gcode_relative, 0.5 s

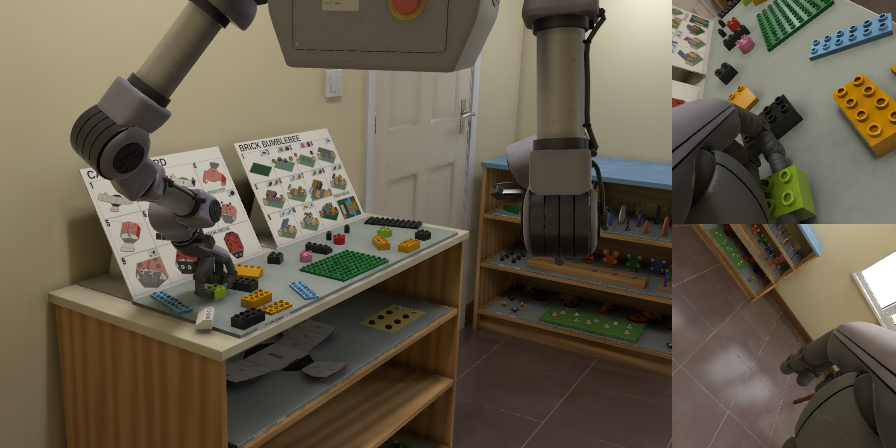R 376 -259 971, 3 -32 -95, 96 -24 11, 96, tips 15 -12 123, 26 105 124, 5 106 125, -16 106 122, -40 102 103. L 270 434 820, 0 0 -100, -99 16 0, 14, tips 15 -26 108, 23 -67 109, 5 -44 70, -11 -40 62, -27 -38 56. Base. Camera -1030 -301 1361, 91 33 -25, 34 -94 1

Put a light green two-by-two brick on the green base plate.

T2 G91 G1 X77.0 Y-66.5 Z32.2 A-0.1 B-0.5 C1.8 S0.0
T2 M100 (index) 0.0 1.0 0.1
T2 M100 (middle) 0.0 -0.1 -3.2
T2 M100 (ring) -0.1 -1.0 -3.7
T2 M100 (little) -0.1 -0.5 -2.7
